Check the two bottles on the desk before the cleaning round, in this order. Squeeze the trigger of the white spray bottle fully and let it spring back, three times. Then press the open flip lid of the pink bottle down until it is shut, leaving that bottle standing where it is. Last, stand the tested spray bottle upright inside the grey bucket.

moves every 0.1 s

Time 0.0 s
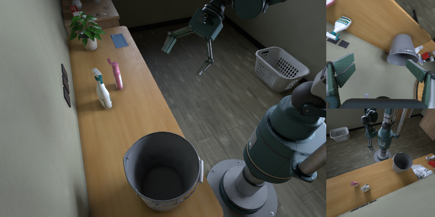C549 R520628423446572457575518436164e676502372

R500500500500500500466
R494502503
R485506509499501499500
R474510516
R466513521499502498500
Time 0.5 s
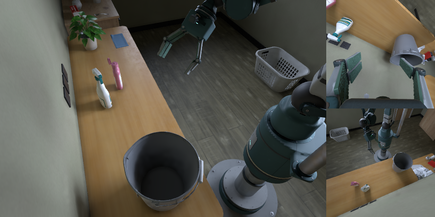C549 R512631428446572457574517435130e668500379

R461515525499503498500
R459516526499503498500
R458516526500503498500
R457516527500503497500
R458516527500503498500
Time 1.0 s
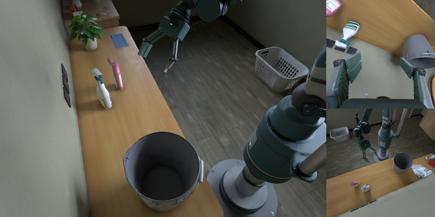C549 R488640442448573456572511432130e640500398

R458516527500504498500
R458516526500504498500
R457516527500504498500
R457515527499504499500
R458515526499504499500
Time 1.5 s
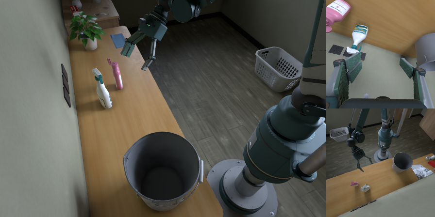C549 R465649457448574457569506427130e615506415

R457516527500504499500
R457516526500504499500
R458516526500505498500
R458516526500504499500
R459514525500504499500
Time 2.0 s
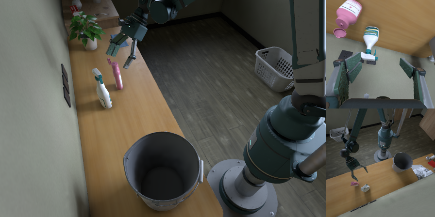C549 R441659472449575458564501424130e593516429

R462514524500504499500
R469511519500504500500
R478508514500503500500
R488503507
hold
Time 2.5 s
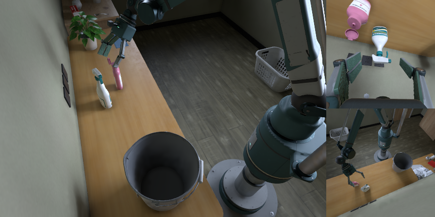C549 R428664479449576459562499421130e580525437

R500499501
hold
R500500500500501501490
R497505497
R491513494
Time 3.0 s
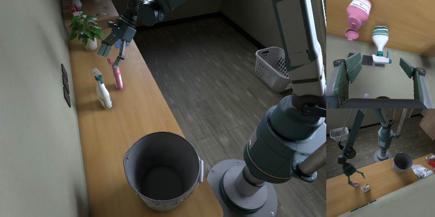C549 R427665479448575460561500421130e580525436

R484522490
R480528487
R479530486501500499492
R480528486
R482526487
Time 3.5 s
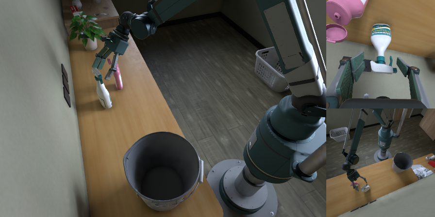C549 R417680472448576460561500421111e569533438

R484524487500501500500
R486520489
R489516492
R493510495
R497504498
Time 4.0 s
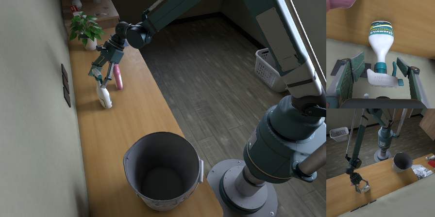C549 R410689467448575460560500420111e561539438

hold
hold
R500499500500500500460
R500500500500500500460
R500500500500500500460
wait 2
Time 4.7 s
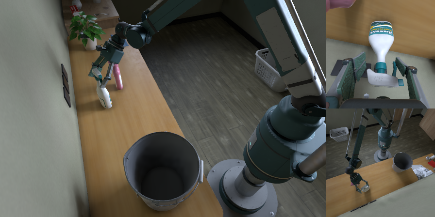C549 R410689467448575460560500420093e561539438

R500500500500500500460
hold
hold
hold
hold
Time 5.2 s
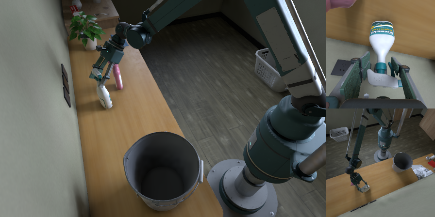C549 R410689467447575461560501420074e561539438

R500500500500500500521
hold
R500500500
hold
hold
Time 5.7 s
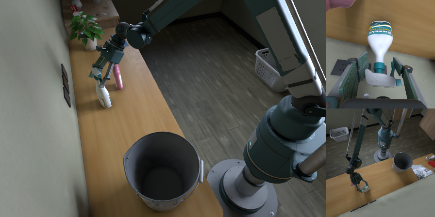C549 R410689467447575461560501420093e561539438

hold
R500500500500500499468
hold
hold
hold
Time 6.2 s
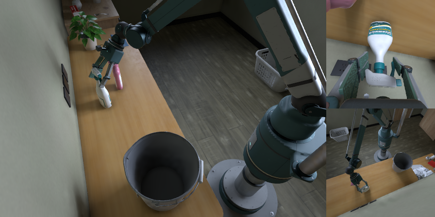C549 R410689467448576461560500420080e561539438

hold
hold
R500500499499500500521
hold
hold
hold
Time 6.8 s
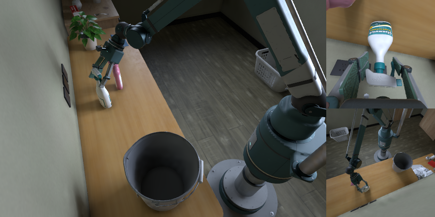C549 R410689467448576461560500420090e561539438

R500500501
hold
hold
R500500500500500500468
R500500500
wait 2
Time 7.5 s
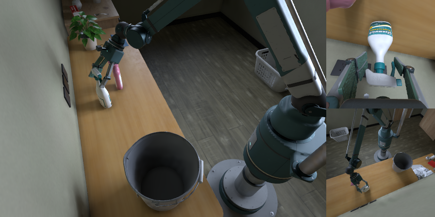C549 R410689467448576460560500420085e561539438

hold
hold
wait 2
R500500500500500500538
hold
hold
